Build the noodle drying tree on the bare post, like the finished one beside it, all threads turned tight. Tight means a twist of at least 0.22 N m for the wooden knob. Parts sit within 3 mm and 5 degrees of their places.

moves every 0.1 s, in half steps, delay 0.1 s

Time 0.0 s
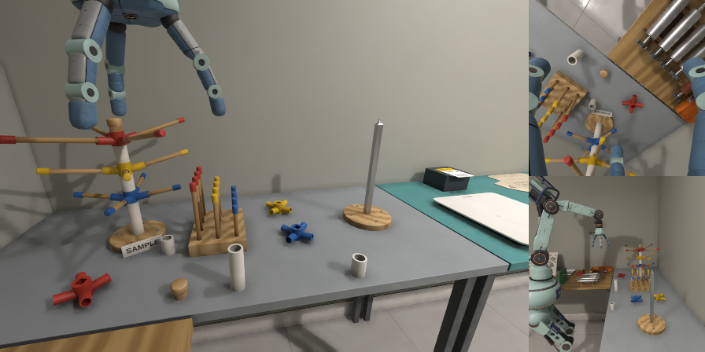C519 R468504320500600500406500466142t500418647i571541647m429541647e517425249

hold
B501499500
B504495498
B508491496
B513486494
B517481493
B520477492
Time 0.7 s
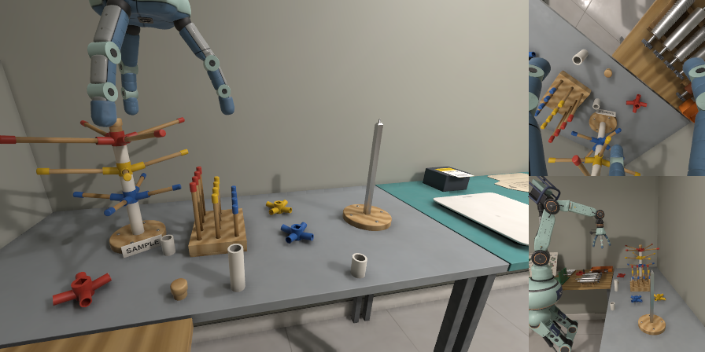C519 R472504326500600500406500467142t500418647i571541647m429541647e521425256

B522474491
B525471489
B528468487
B530466487
B531464487
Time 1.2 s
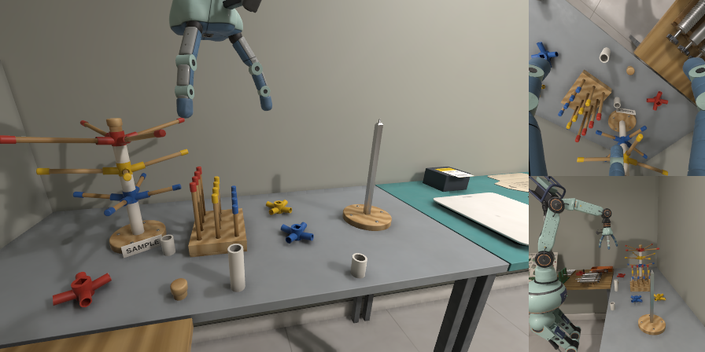C519 R488504349500600500404500471142t500418647i571541647m429541647e533425275

B532462486
B532463486
B532463486
B532463486
B530465486
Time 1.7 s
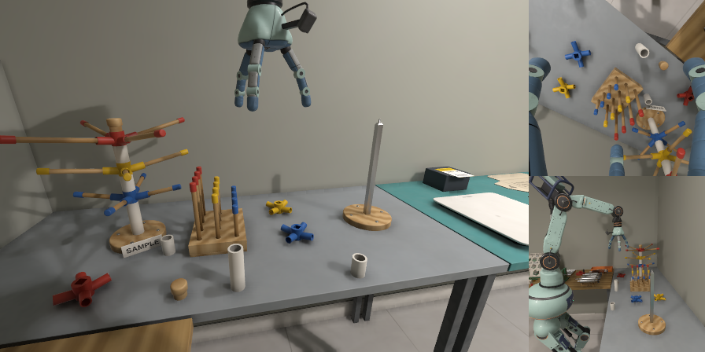C519 R509504375500600500403500477142t500418647i571541647m429541647e549425299

B529467487
B527469488
B525472490
B521476491
B518479492
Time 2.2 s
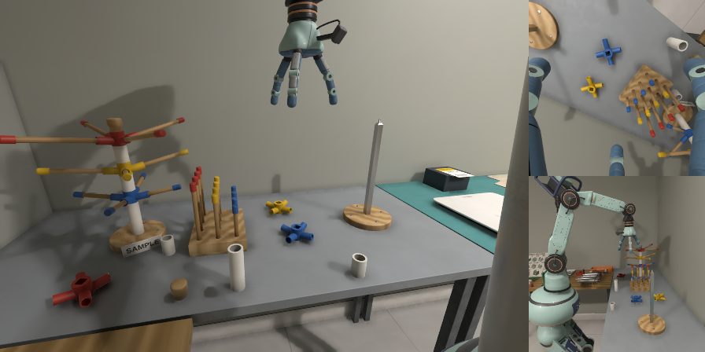C519 R525504393500600500402500480142t500418647i571541647m429541647e563425317

B515483493
B511488495
B506493497
hold
hold
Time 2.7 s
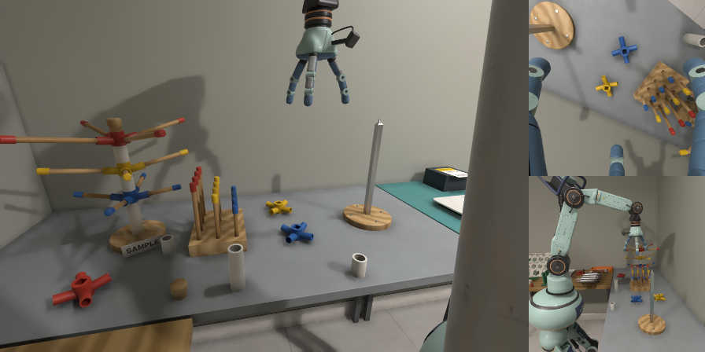C519 R532505402500600500402500482142t500418647i571541647m429541647e568425323

hold
hold
hold
hold
hold
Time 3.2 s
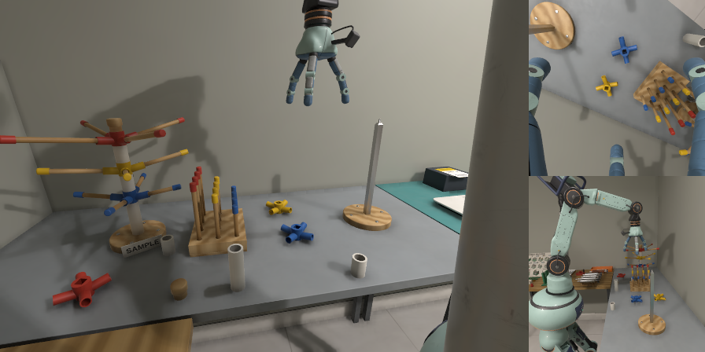C519 R532504401500600500402500482142t500418647i571541647m429541647e568425323

Rt500501499i499500499m501500499
Rt500507502i491495503m509495503
Rt500508502i484491505m516491505
Rt500509503i484491505m516491505
Rt500507501i484491503m516491503
Rt500505501i484491502m516491502
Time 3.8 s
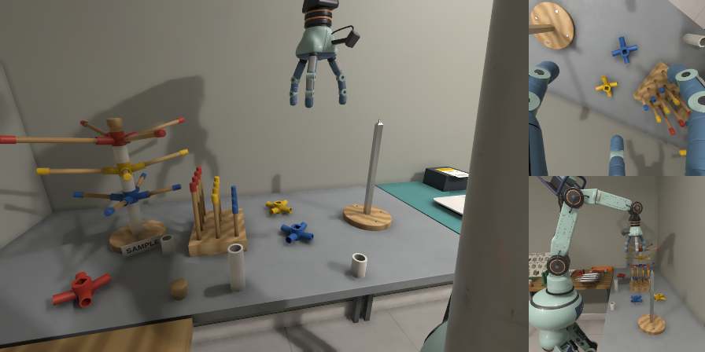C519 R532504401500600500402500482115t500428649i554531652m446531652e568425323

Rt500505500i484491501m516491501
Rt500506500i484491500m516491500
Rt500506500i484491499m516491499
Rt500507500i484491498m516491498
Rt500508499i485491497m515491497
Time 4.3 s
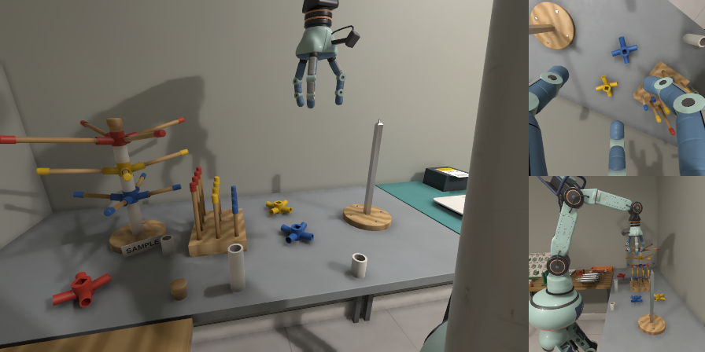C519 R532504401500600500402500482068t500439649i528517651m472517651e568425323

Rt500509499i485491496m515491496
R498502498500502500500t500509498i488493496m512493496
R486512491500510494500t500508498i492495497m508495497
R471524482499520488500
R449540471501534482500
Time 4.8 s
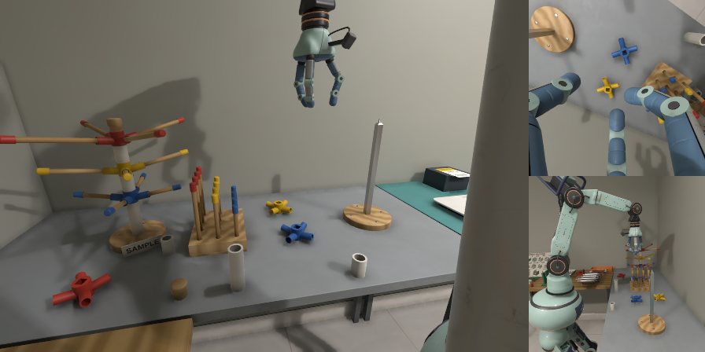C519 R528508398506600499400506493038t500451647i514508647m486508647e566426324

R432552460503548478500
R418562452507554474500
R413566447511552475500
R409570441517550475500
R411570439519546477500
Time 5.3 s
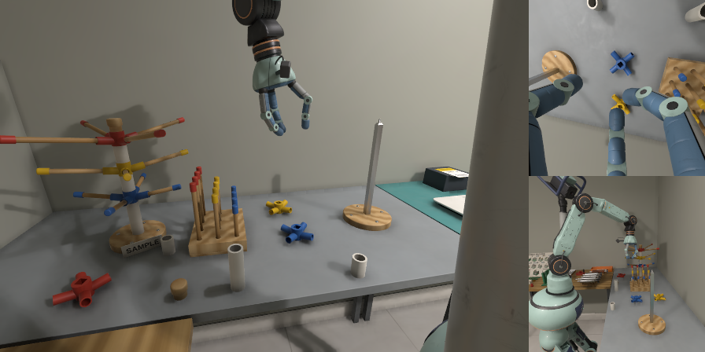C519 R508524386528596501411526537038t500451647i514508647m486508647e550432329

R415572433523542481500
R420574432525540481500
R424576430527540483500
R424578432531542486500
R425580436535546490500
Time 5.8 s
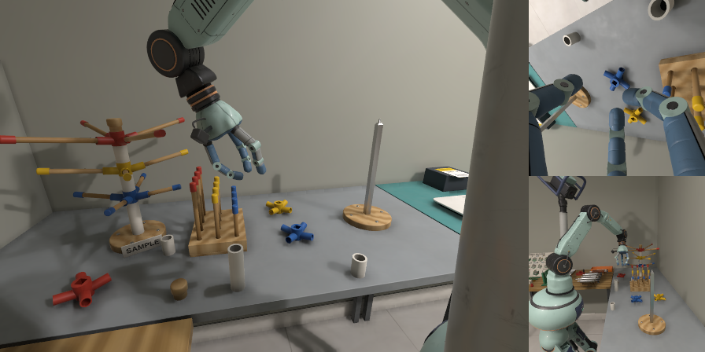C519 R484546366548587511441524577038t500451647i514508647m486508647e526445328

R427584440536550492500
R436582453534552494500
R446582463530550496500
R469572480522540499500
R492560494514526501500
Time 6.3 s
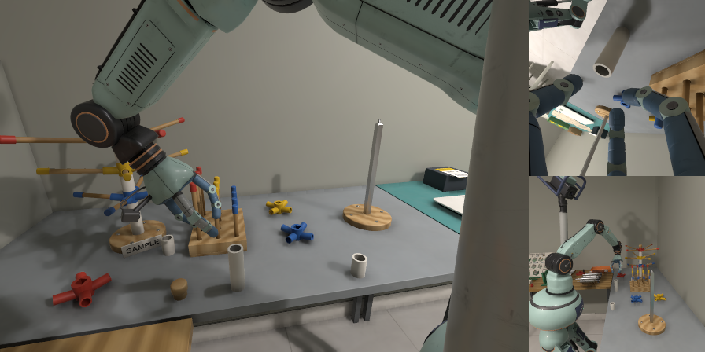C519 R471566356558581511477503597037t500451647i514508647m486508647e505467326

R510544503506512502500
R518534503502504502500
R514520503
hold
hold
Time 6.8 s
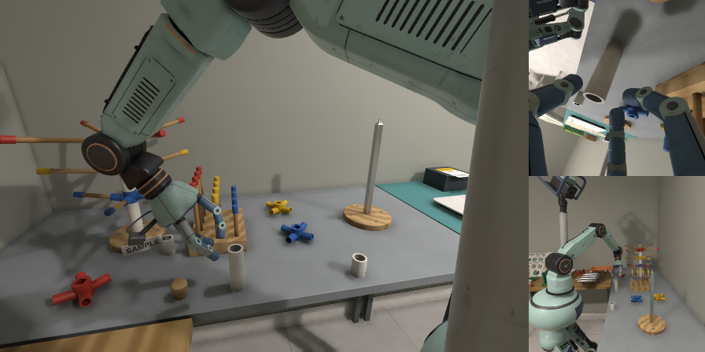C519 R474573356558581510483500598037t500451647i514508647m486508647e504470328

hold
R512514501
R522528503
R528534505
R528536505
R528536503
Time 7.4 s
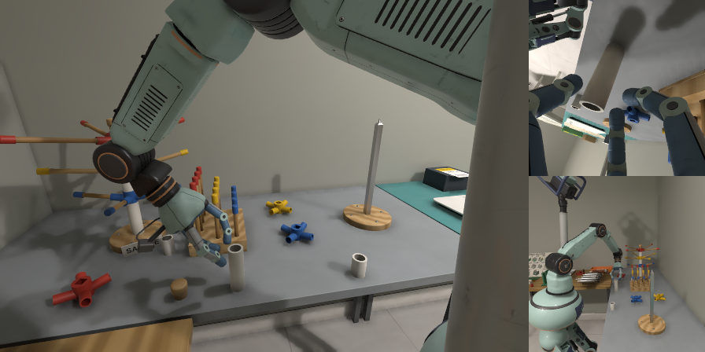C519 R479579357558581510482500598037t500451647i514508647m486508647e505470329

R528534503
R522526501
R516520499
hold
R502504500498500500500
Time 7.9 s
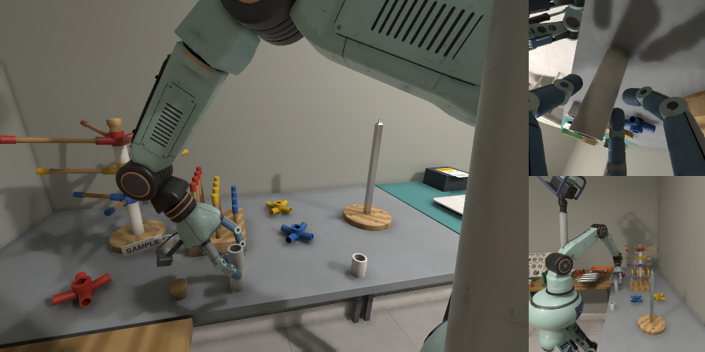C519 R485587357558581510482500598037t500451647i514508647m486508647e505472331

R500500500
hold
Rt500511500i495497500m505497500
Rt500508502
Rt500507503i495497500m505497500
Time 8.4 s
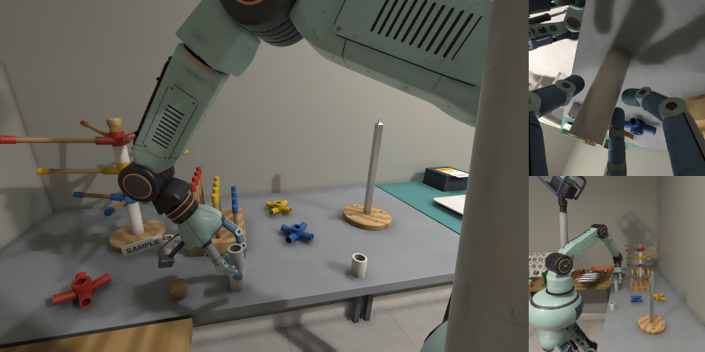C519 R485587357558581510482501598028t500458647i511506647m489506647e505472331

Rt500507503i496498500m504498500
Rt500508502
Rt500510501i497498499
Rt500511500i496496498m503498498
Rt500512499i495494496m504495497
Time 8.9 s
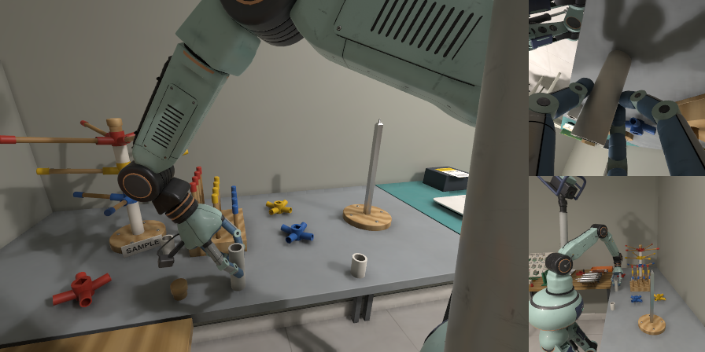C519 R485587357558581510482501598022t500464651i508507648m492506648e505472331

Rt500513499i494491496m505493496
Ri493489494m505491495
Ri493487493m506489494
hold
hold
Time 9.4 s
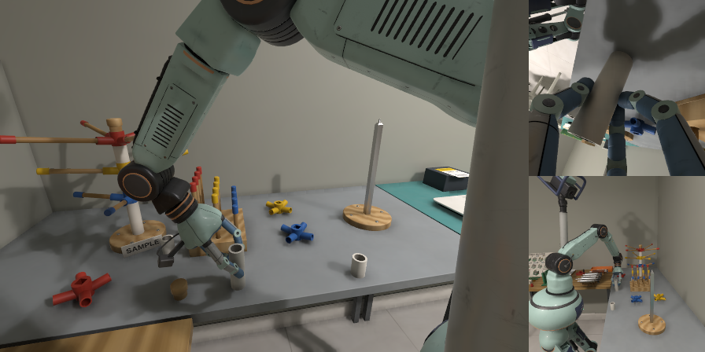C519 R485586357558581509482501598020t500463653i507504646m492503646e505472331

R500480500
R504456500502498498500
R518436505506494494500
R533424512509490490500
R553416529511488489500
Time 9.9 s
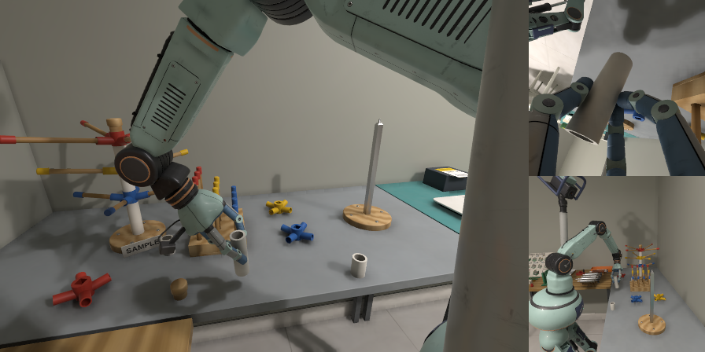C519 R490571359561578516477497597020t500463653i507504646m493503646e510463329

R572410546511488487500
R581410562505494488500
R582414570499502490500
R582418576494506494500
R582420578492510498500
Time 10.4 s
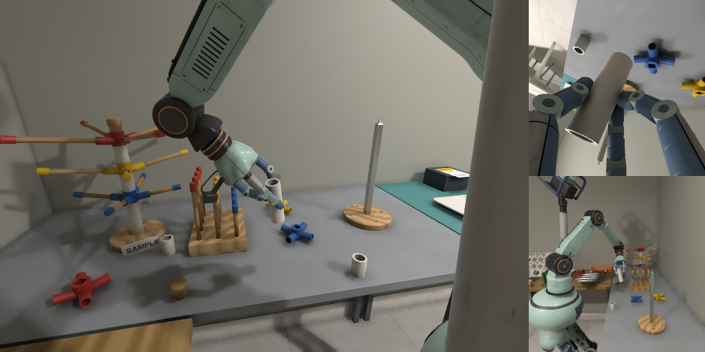C519 R509550375565573519475498597020t500463653i507504646m493503646e527447332

R584422577492512500500
R586422575492512500500
R588424573492510502500
R590424573494508502500
R590426571496506500500
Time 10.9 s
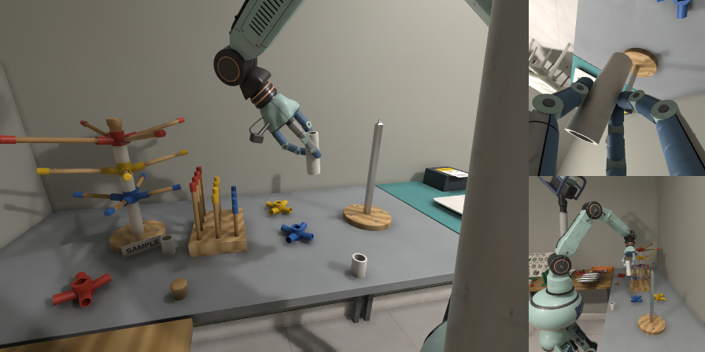C519 R533529395565576506484505599020t500463653i507504646m493503646e545438337

R592426569
R593430565500500500500
R593430565
R599428565502498500500
R599432563504498500500
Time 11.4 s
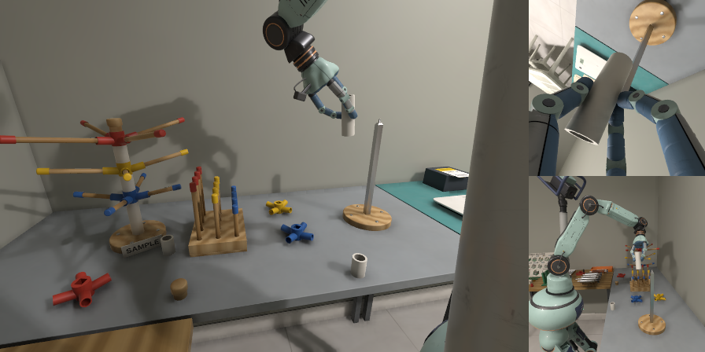C519 R562507416564577505485506599020t500463653i507504646m493503646e558434337

R599436561506498504500
R595442559506496506500
R581458550508496508500
R560482535508498508500
R529510518
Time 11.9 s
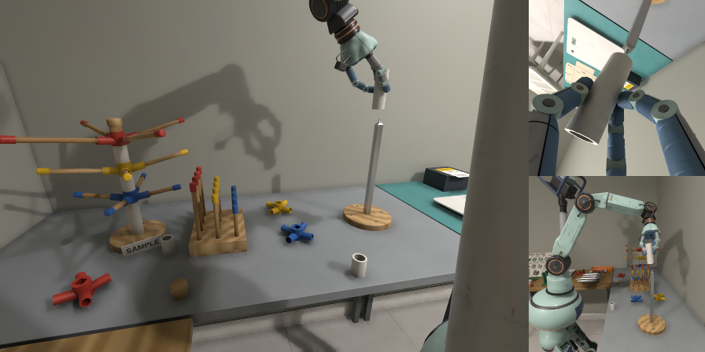C519 R583497428559580510483500599020t500463653i507504646m493503646e568432338

R508530506
R500524502
hold
hold
hold
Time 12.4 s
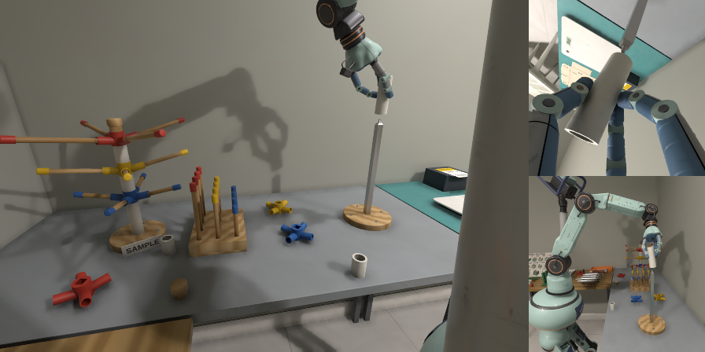C519 R584501429558580511483499599020t500463653i507504646m493503646e568433339

R500510502492500504500
R500518506484500507500
R502520508484500505500
R502520506486498503500
R500522502
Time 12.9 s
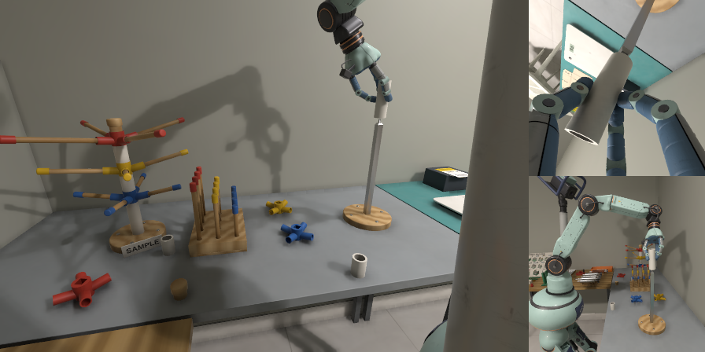C519 R584506430555583501482511598020t500463653i507504646m493503646e568437345

R500524500
R500524500
R500524500
R500526500
R500526500
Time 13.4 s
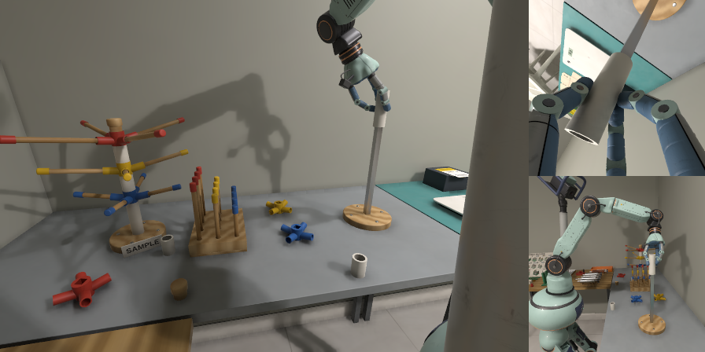C519 R584513430555583501482511598020t500463653i507504646m493503646e567438346

R500528500
R500532500
R500546500
R500560500
R498576502
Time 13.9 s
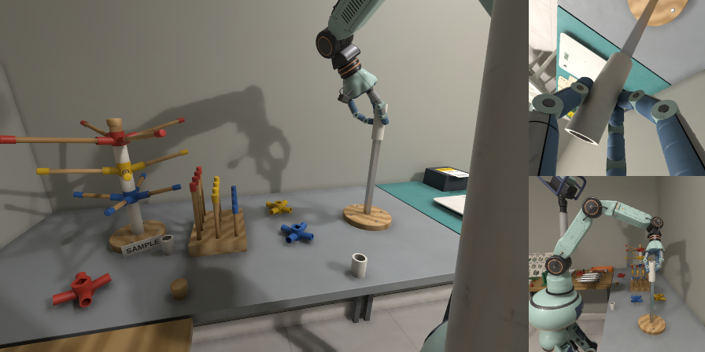C519 R584525430555583501482511598020t500463653i507504646m493503646e567440349

R498590502
R498594500
R498594500
R498594500
R498594502
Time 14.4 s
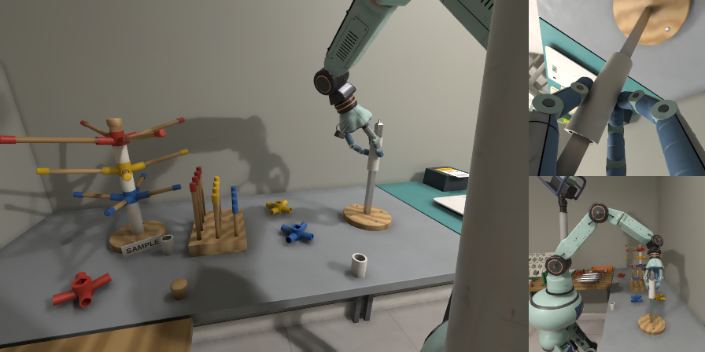C519 R584549430555583501482511598020t500462653i507504646m493503646e565448358

R498594502
R498594502
R498590502
R498580502
R498564502
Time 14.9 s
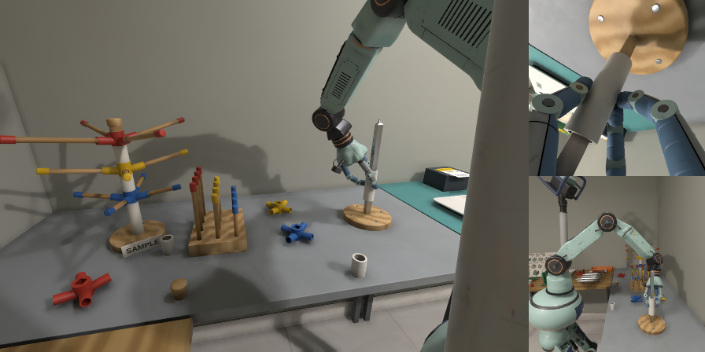C519 R584573430555583500482511598020t500462653i507503646m493502646e563461367

R498548502
R498534502
R498524502
hold
hold
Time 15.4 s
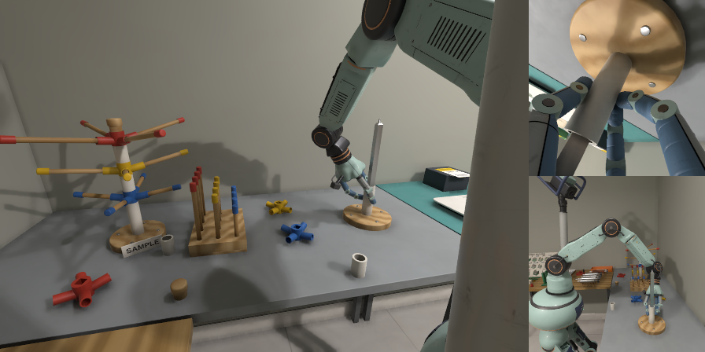C519 R584582430555583501482511598020t500462653i507503646m492502646e562466371

hold
Rt500496499i505503500m495503500
Rt500491498
R498500500t500493498m495503500
Rt500492498i505503500m495504500
Rt500493497i504503501m497503501
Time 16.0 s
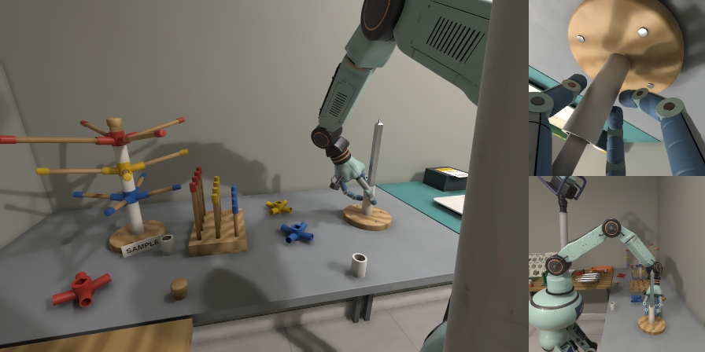C519 R583582430555583501482511598033t500453651i511506646m487505645e562466371

Rt500494497i502502501m499502501
Rt500498497
Rt500501498
Rt500502499
Rt500502499
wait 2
R490484501
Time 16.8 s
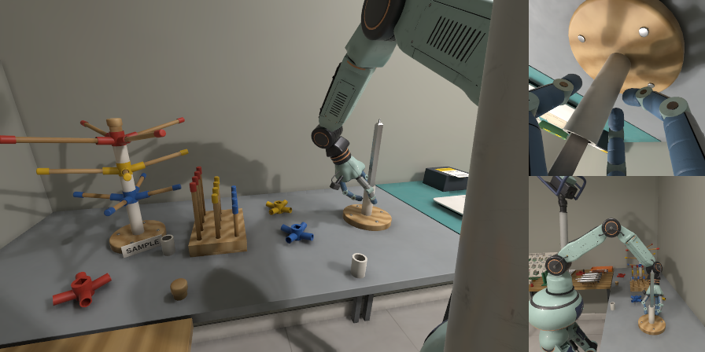C519 R583582430555584501482511598038t500451647i514508647m486507646e562466371

R478466503498502500500
R472458503
R466458500500502500500
R446460495504510502500
R423466488506522504500
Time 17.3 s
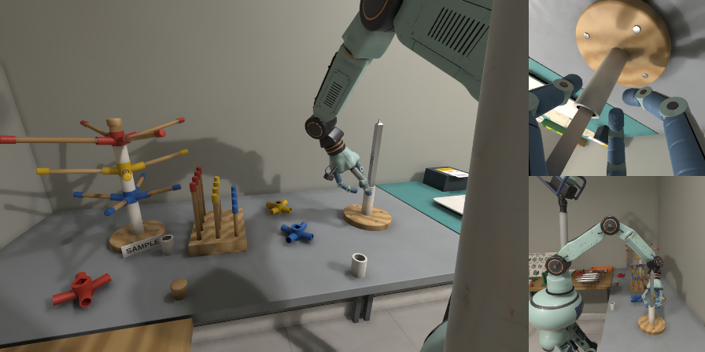C519 R576573430555584500484511598037t500451647i514508647m486507646e558461367

R399478481508534508500
R383490476507542510500
R373498473507542510500
R371502471505540510500
R375508469505538510500
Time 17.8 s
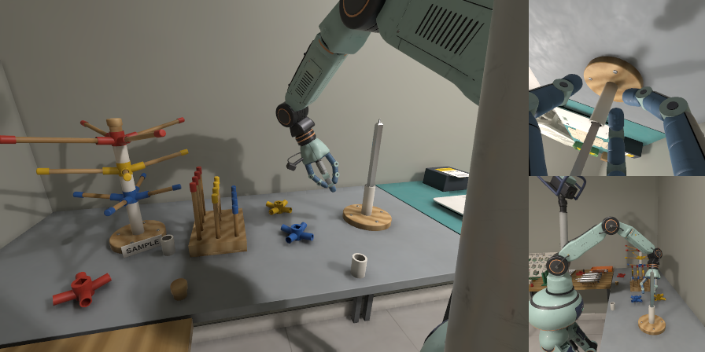C519 R546569424546588489517503598037t500451647i513508647m486507646e546465365

R376514467505540510500
R384520468507542510500
R399526471508542508500
R431534474506532506500
R465538480502520506500
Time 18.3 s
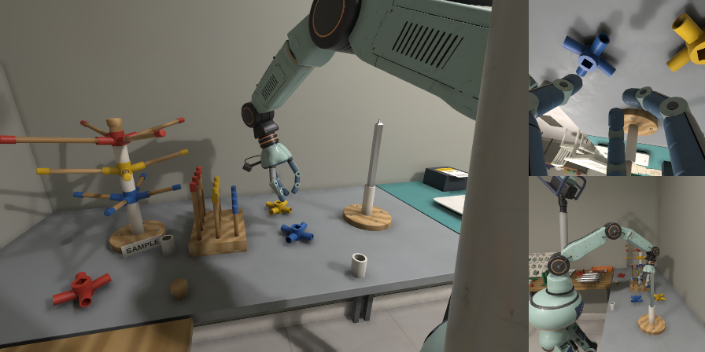C519 R515574415534592480552500585037t500451647i513508647m486507646e535473364

R493540486500510504500
R509538490
R508524496
R504508500
hold
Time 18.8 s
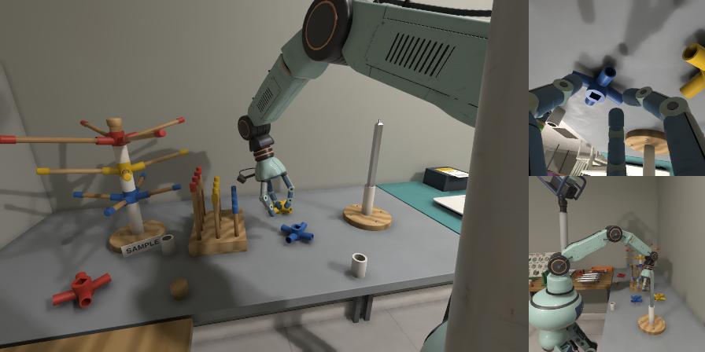C519 R514582412531593478557501582037t500451647i513508647m486507646e535476365

hold
R506520494
R513540489502500500500
R517552485
R519552483
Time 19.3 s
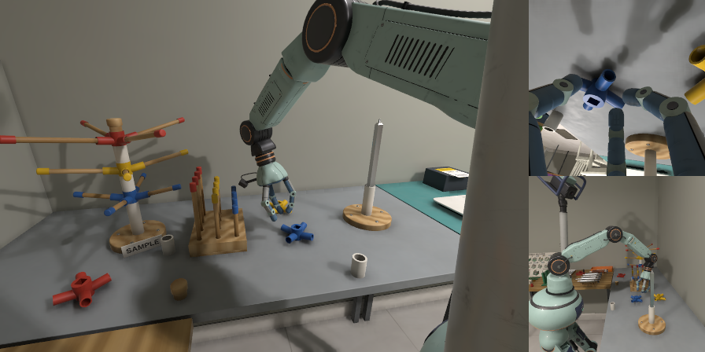C519 R516589410531593479557500582037t500451647i513508647m486507646e535477366

R513544485500500498500
R507530488
R502516492
hold
hold
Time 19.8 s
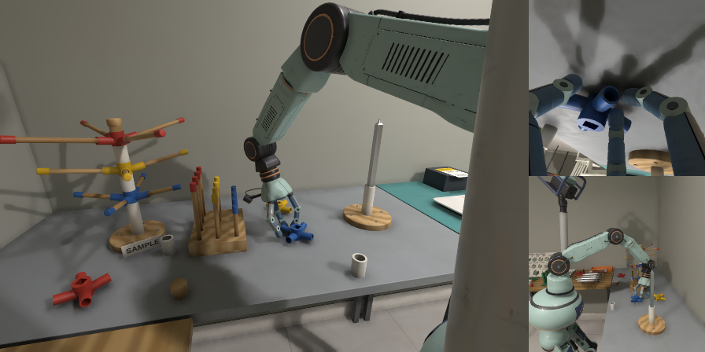C519 R518596407531593479557499582037t500451647i513508647m486507646e534480367

hold
Rt500511501i496497500m505498500
Rt500506503
Rt500506503i496497500
Rt500506502i496498500m504498500
Rt500508501
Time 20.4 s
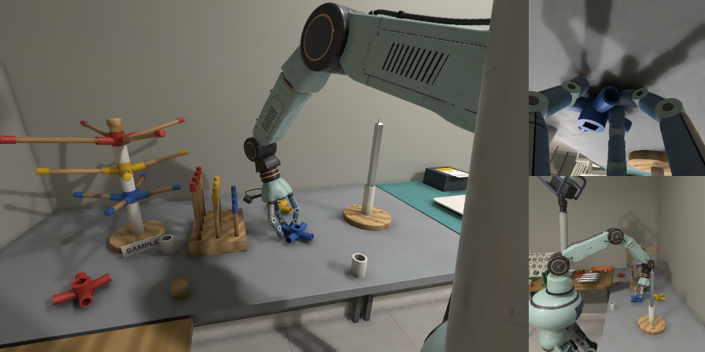C519 R518596407531593479557499582026t500458649i510505647m491505647e534479367

Rt500509501
Rt500510500
Rt500510500
Rt500511499
Rt500512498
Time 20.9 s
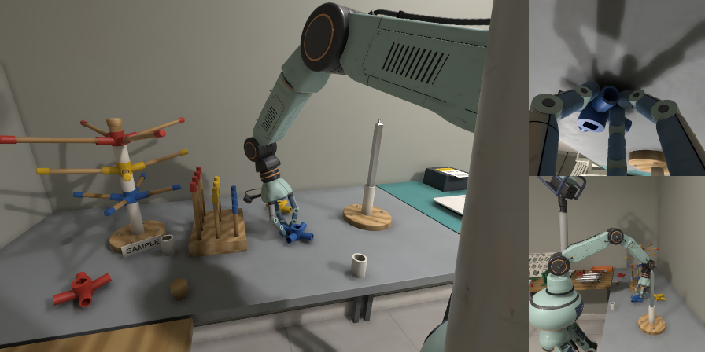C519 R518596407531593479557499582014t500472650i508504647m492505647e534479367

Rt500513497i499499499m501499499
Rt500514496i498497498m502496498
Rt500514496i497495498m503493498
Rt500515495i497492497m503490497
R500496500i496489496m504488496
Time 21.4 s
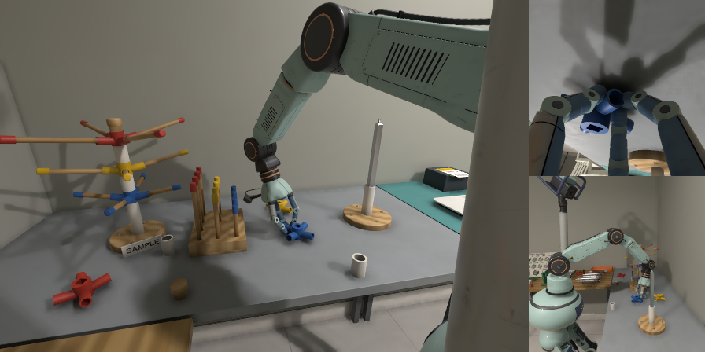C519 R518596407531593479557499582012t500479650i508507647m492508647e534479367

R500480500i496488496m505488495
R502460500
R506440500500496500500
R512424503498492500500
R526408509494486500500
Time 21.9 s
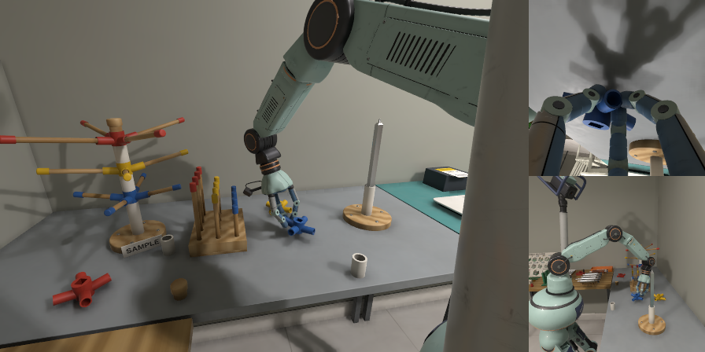C519 R519586407532593479556500583011t500478650i508505647m493507647e537471364

R541396516494480500500
R551390519494476498500
R557386521494474498500
R559386519494476498500
R561388519494478498500
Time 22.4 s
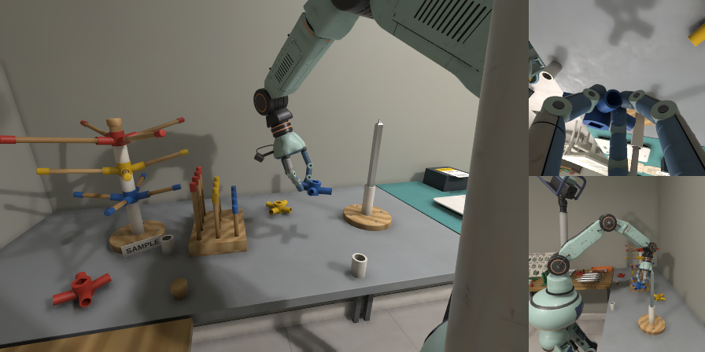C519 R531557412536592482537504593011t500478650i508505647m493507647e547454357

R561388517496478498500
R563388517498476498500
R565390516500476498500
R569392518502474500500
R575396520502472502500
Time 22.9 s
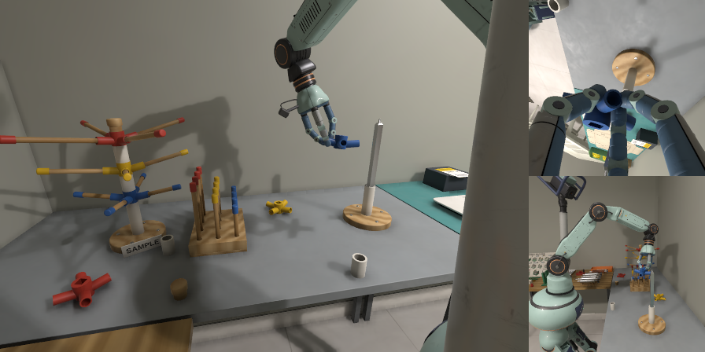C519 R549526417539591489516505599011t500478650i508505647m493507647e559440347

R581406522502470502500
R587418527504468502500
R585438527506470502500
R571466522506476502500
R547496515504484500500
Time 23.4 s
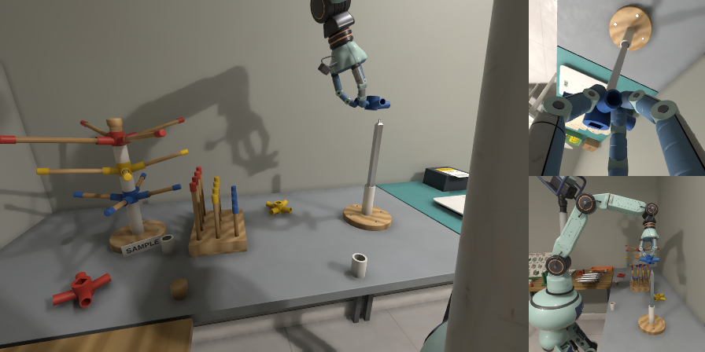C519 R571504424537593503488501599011t500478650i508505647m493507647e569432338

R524520509
R508534504
R500526500
hold
hold
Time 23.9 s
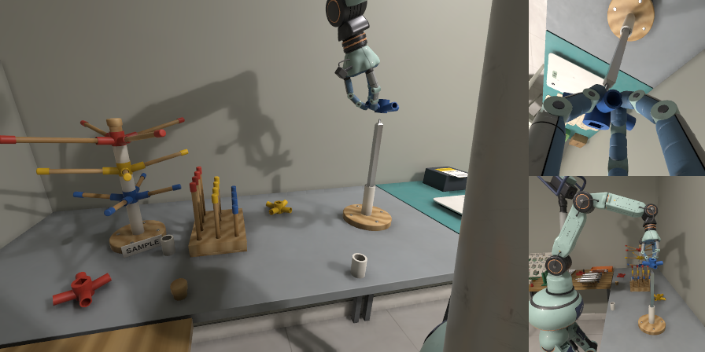C519 R576509426537593506483500599011t500478650i508505647m493507647e570432338

hold
R500510502506504504500
R502522502510508509500
R502526500508506506500
R500524500504504504500
